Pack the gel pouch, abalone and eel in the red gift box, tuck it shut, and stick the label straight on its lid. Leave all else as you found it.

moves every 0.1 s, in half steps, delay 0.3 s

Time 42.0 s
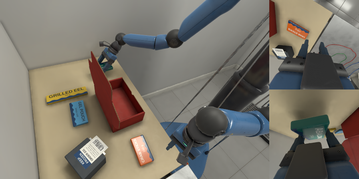C547 R461661436445576466553500415075e566593432 L553636297490599498567505426040e633600316

hold
B501497502
B506490506
B513480513
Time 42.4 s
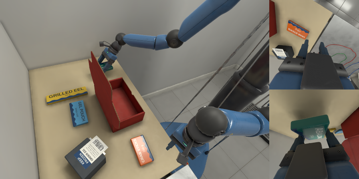C547 R461661436445576466553500415075e566593432 L553636297490599498567505426040e633600316

B519469519
B524460525
B529453529
B532449532
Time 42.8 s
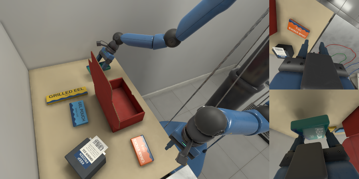C547 R455659434446576465555500417075e561593432 L551636297489599498569506428040e630600318

B534447533
B533448534
B532450533
B529454530
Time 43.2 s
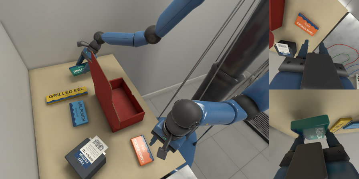C547 R428661429450576460562500422075e536593436 L535636301490599496575505435040e616600328

B525460525
B520468520
B514477515
B507488509
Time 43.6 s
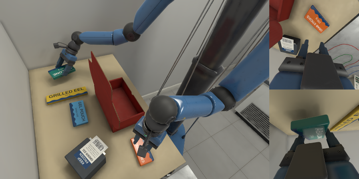C547 R401661419454577455570500428075e508593437 L521636302491599495581505442040e597600338

hold
hold
hold
hold
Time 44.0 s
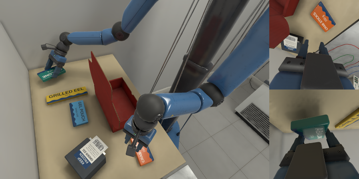C547 R391661414456577453573499431075e494593436 L515636302491599495584505445040e588600342

hold
hold
hold
hold
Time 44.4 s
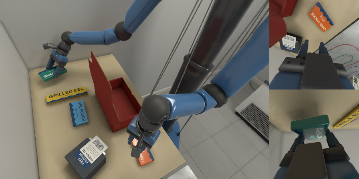C547 R393660414455576453572500431075e495593436 L517636302490599495584505445040e589600341

hold
hold
R512482488500498500500 L497496506510490502500
R523464476500494500500 L488494512520478503500
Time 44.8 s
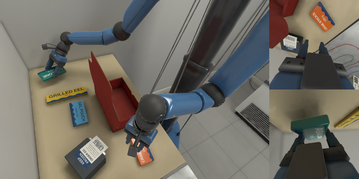C547 R392661414456576453572500431075e494593436 L515636302491599495584505445040e589600342

R538444460500488498500 L481492515532464506500
R551426444500484498500 L478488521542452505500
R560414435500484498500 L478484522548448504500
R564410434500484498500 L478482522550446505500
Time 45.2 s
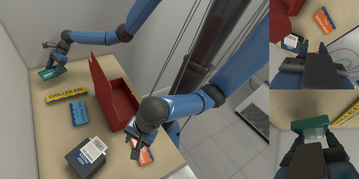C547 R396655411457577452575500433075e498595435 L514635304489599504589512456040e588600340

R564410436500482500500 L480480523551446501500
R564414436500482500500 L477476524552448495500
R564414434498482498500 L475472524554452491500
R564416434498480498500 L476470522553458489500
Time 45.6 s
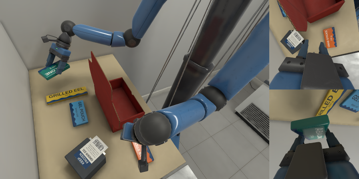C547 R408637397464578448582500443075e508599432 L509632309478592533597522501040e585598335

R566416435500480500500 L481474517543468489500
R568416435500482500500 L488480512530478491500
R572418436498482500500 L497490508515490497500
R574418436496480501500
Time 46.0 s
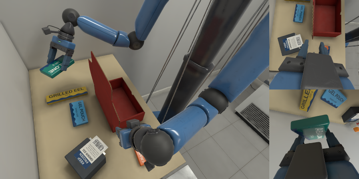C547 R424616381473578444590500456075e513600428 L503626314468574559590505543040e583596330

R576420436496478501500 L502498500500500500500
R581424435496478501500
R584430436493480503500
R590436439493478505500
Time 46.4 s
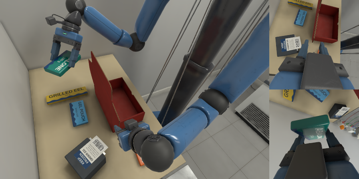C547 R438601369479577440594500467075e513600425 L503624315467571562588500547040e583596329

R600444442491476505500
R609454446489474504500
R617466456487472502500
R624480467490466498500
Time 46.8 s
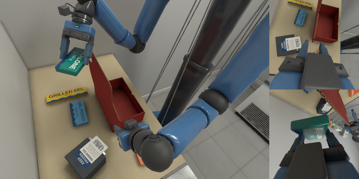C547 R457586355487574434598502482075e514600421 L503624315467571562588500547040e582596329

R625500483494462497500
R622524501497458495500
R606552521501460494500
R585578535503462494500
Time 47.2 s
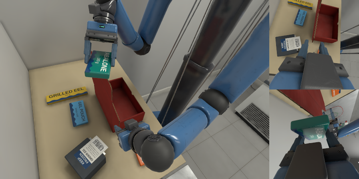C547 R483581347502569428600503505075e521601420 L503624315467571562588500547040e582596329

R554598542505470497500
R525610543506478501500
R505614541506484503500
R491616539506488503500
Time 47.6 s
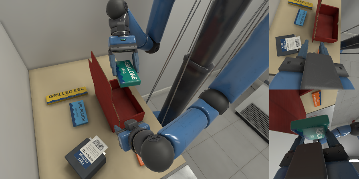C547 R504594352524569432594499533075e535604430 L503624315467571562588500547040e582596329

R483616538508492503500
R479614537508494503500
R475610536505496505500 L500500500
R474602534505496505500
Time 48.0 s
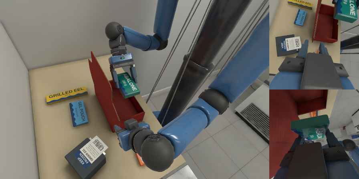C547 R504620361531572438590499543075e548603440 L503624315467571562588500547040e582596329

R477578528
R484552520504498503500
R492526509
hold
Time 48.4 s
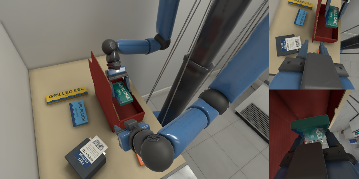C547 R499643368531576442588499547075e551603440 L503624315467571562588500547040e582596329

hold
hold
hold
hold
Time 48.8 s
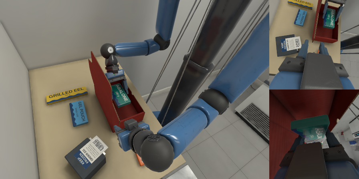C547 R497649370530577443588500547075e551603439 L503624315467571562588500547040e582596329

R498498502
hold
hold
hold
R500522500
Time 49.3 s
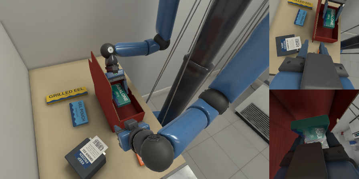C547 R497648370530577443588500547075e551603439 L503624315467571562588500547040e582596329

R500546500
R498560500
R498566502500502502500
R498566502
R500558500
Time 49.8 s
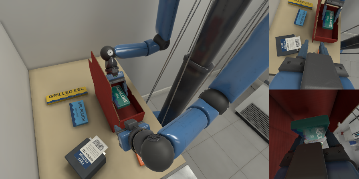C547 R497654370531576443588500547075e550603439 L503624315467571562588500547040e582596329

R500542500
R502528500500500500514
R502514502
R500504502
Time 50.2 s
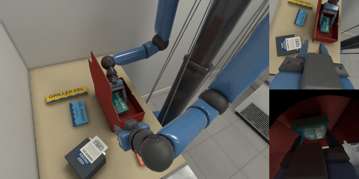C547 R497668370530576443589500546075e549603438 L503624315467571562588500547040e582596329

hold
hold
hold
R500476500
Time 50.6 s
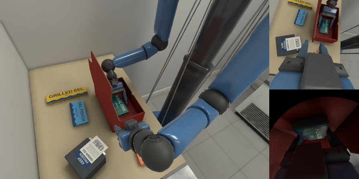C547 R497672370530576443589500547089e548604438 L503624315467571562588500547040e582596329

R502448500500498502500
R501420504501492506500
R500400510502482511500
R498412520502462521500
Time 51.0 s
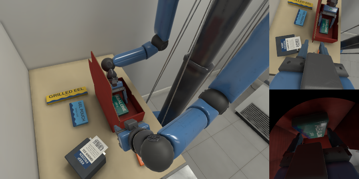C547 R497668370530577443588501547089e548603438 L503624315467571562588500547040e582596329

R495440528503446531500
R490460533502438535500
R485472540500436535500
R473482550496438536500
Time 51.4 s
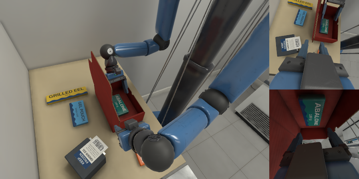C547 R497650373530581450576510564089e550603439 L503624315467571562588500547040e582596329

R459488560492442535500
R447492568488448534500
R440498573486452534500
R432502575484456534500
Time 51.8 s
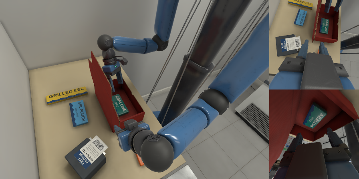C547 R492645383527589463534528590089e548603438 L503624315467571562588500547040e582596329

R425506580482460533505
R418508583482462533500
R412510586482462535500
R406508585481462539500
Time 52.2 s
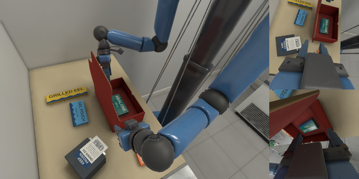C547 R478644399517590460492542590089e547604435 L503624315467571562588500547040e582596329

R401506578481460541500
R391502564483456542500
R387498541482450544500
R403496487483446542500
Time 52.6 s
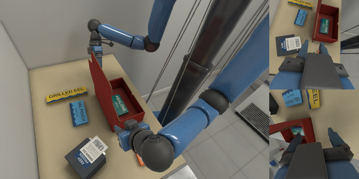C547 R459646418506586450454547575094e535604433 L503624315467571562588500547040e582596329

R426498436485442538500
R455502399490440535500
R477506378491438531500
R492512371491438527500
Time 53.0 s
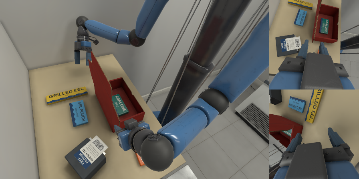C547 R437646421502580439417536543094e515601439 L503624315467571562588500547040e582596329

R500514372494442525500
R503514377492444523500
R504514383490448521500
R506512408493460515500
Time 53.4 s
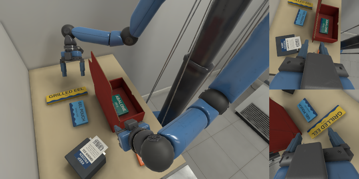C547 R432648395514577438401516498094e504597434 L503624315467571562588500547040e582596329

R508508434496472511500
R506502467497486506500
hold
hold
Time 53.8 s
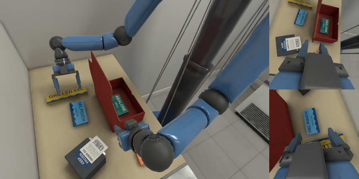C547 R433651373525577441407502463094e496593425 L502624315467571562588500547040e582596329

R500500500
hold
L498500502
L492502513
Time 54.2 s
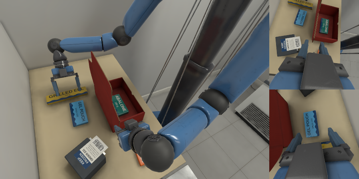C547 R433651371526577441408500460094e495592423 L503624315467571562588500547040e582596329

L483504527
L477508541
L474508546500500500468
L478508545
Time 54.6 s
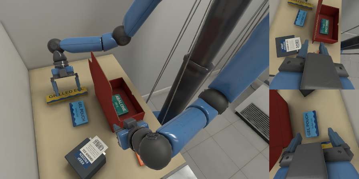C547 R433651370526577441408501460094e495592423 L501625317467571562588500547040e582596330

L484506536
L491504519
L497500504500500502500
L506500501497500506500
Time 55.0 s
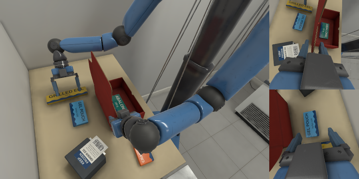C547 R433651371526577441408500460094e495592423 L496627327467571562588500547023e581597334

L513502504494500511500
L523504510488500520500
L530506515485500528500
L535510518482500535500
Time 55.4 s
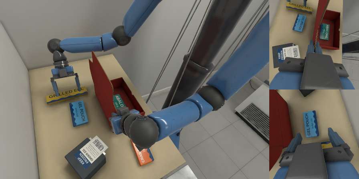C547 R433651370526577441408501460094e495592423 L496627328465571561588503547007e582597335

L539514521479500541500
L541520521479502541500
L539524521479502541500
L537528521476500543500
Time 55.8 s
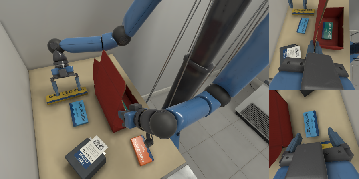C547 R433651370526577441408501460094e495592423 L502628331448568552584529545008e595602343

L533530518476500543500
L531534518478502543500
L528536515479502541500
L524536512479500537500
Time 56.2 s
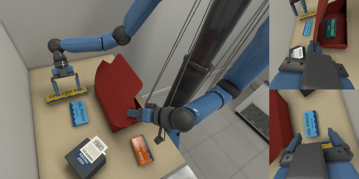C547 R433651370526577441408500460094e495592423 L510633336429556542570561537008e615604356

R500502498 L521532510482498531500
R510512490 L515524507488500524500
R520524479 L511518504491500515500
R533540465 L508512503495500507500
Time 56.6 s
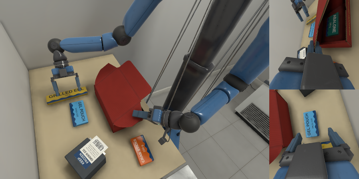C547 R433651370526577441408500460094e495592423 L516639339415539535549583526008e627602366

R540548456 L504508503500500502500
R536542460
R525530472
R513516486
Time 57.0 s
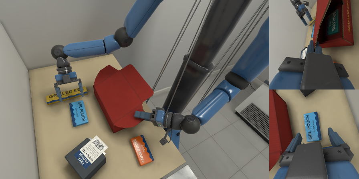C547 R439658365526577441408501460094e497593421 L518642339411532532540589521008e630601368

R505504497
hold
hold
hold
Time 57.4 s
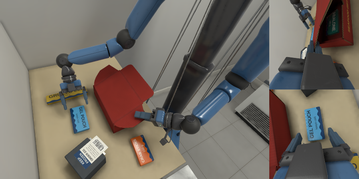C547 R443663359526577441408501460094e500594419 L518642339411532532540589521008e630601368

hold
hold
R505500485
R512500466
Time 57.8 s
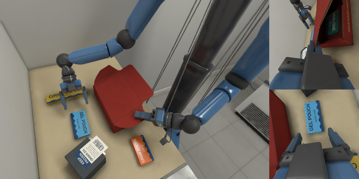C547 R443663360526577441408501460094e500594419 L518642339411532532540589521008e630601368

R520500447
R526500435
R522500443
R515500460
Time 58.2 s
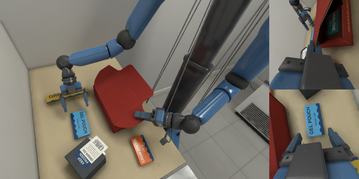C547 R445663355526577441408500460094e500594418 L518642340411532532540589521008e630601368

R507498481
hold
R500500500
hold
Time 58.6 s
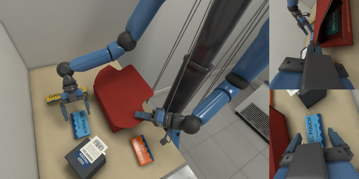C547 R449663344526577441408501460094e501594413 L518642339411532533540589521008e630601368

R501502496
R506514487
R510528475
R513534470
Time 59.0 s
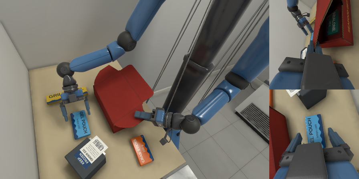C547 R449663343526577441408501460094e501594413 L518642340411532532540589521008e630601368

R513534470500500500472
R510528475
R505518485
R503510492
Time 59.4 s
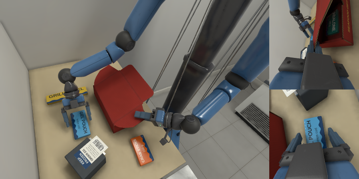C547 R452670337526577441408501460094e499591409 L518642339411532533540589521008e630601368

hold
R500500500
hold
hold
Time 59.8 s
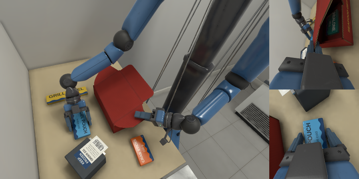C547 R453673335526577441408501460076e497590407 L518642339411532533540589521008e630601368

hold
R500500500500500500493
R500500500500500500504
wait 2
R500482500
R497458506
R490432525
R483422550
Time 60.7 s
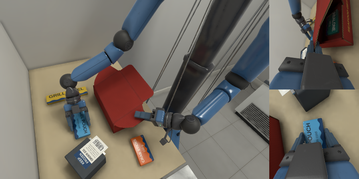C547 R453673335526577441408501460071e497590407 L518642339411532533540589521008e630601368

R474450581
R465490606500498500500
R461508615
R463510615
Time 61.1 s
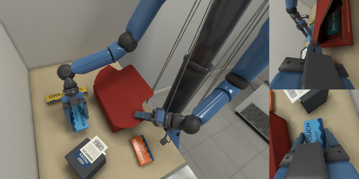C547 R451660341526577441408500460071e503595413 L518642339411532533540589521008e630601368

R467510618500498500500
R471506619
R477504620500498500500
R489504622500496500500
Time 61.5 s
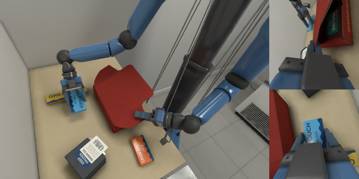C547 R443660365526577441409500459071e502596422 L518642340411532532540589521008e630601369

R509504619
R535504612500496500500
R565510593500498500500
R591516573500502500500
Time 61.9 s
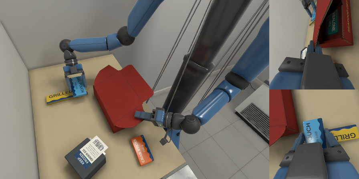C547 R439661395527576441409500458071e501596433 L518642339411532532540589521008e630601369

R604520555
R604520543502504498500
R582516529 L498500500502500498500
R558512516 L496498497505500495500
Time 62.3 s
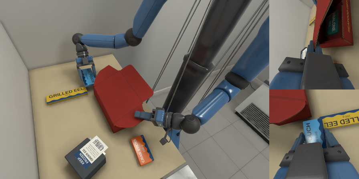C547 R451663412527576441409499458071e513600436 L518642340411532532540589521008e630601369

R529506507500500500500 L494494497508500489500
L490492496509500485500
L489488494511500482500
L487486492514500480500
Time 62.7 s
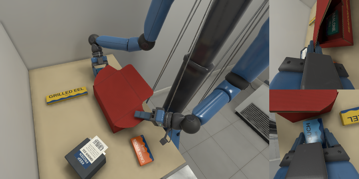C547 R470666419526577441409500460071e530604435 L518641339412534533542588522008e630601368

L483482491514500476500
L481480491515500472500
L482480489515500472500
L480482488515500472500
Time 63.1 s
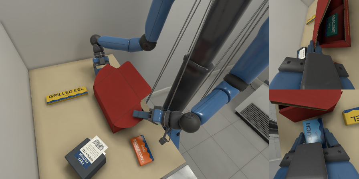C547 R471667419526577441409500460071e531604435 L515639338417542536552580529008e627602366

L478484488515500472500
L478484488515500472500
L478486488515500472500
L476488486515500472500
